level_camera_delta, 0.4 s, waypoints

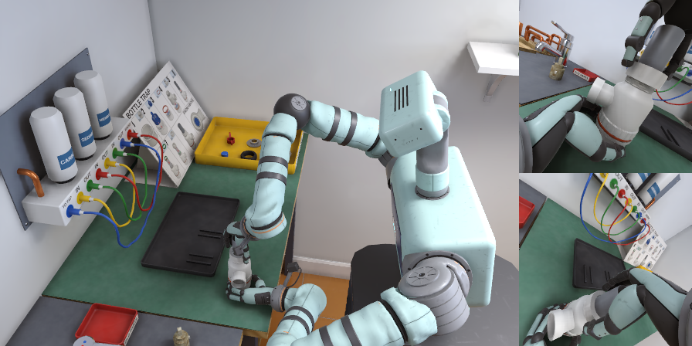R -57 866 834, 0 100 1, -61 -1 79, 58, tips 13 4 105, 18 74 106, 3 75 106. L -50 974 832, -44 32 84, 88 0 47, 49, tips 12 -9 105, 17 -70 105, 3 -71 105. Base. Camera 991, 0 60 80, 100 0 0

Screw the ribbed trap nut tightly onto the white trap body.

R502500500500399499500t500499500i500500500m500500500 L500499500500500500486t501466491i500522496m500512498 B500500500
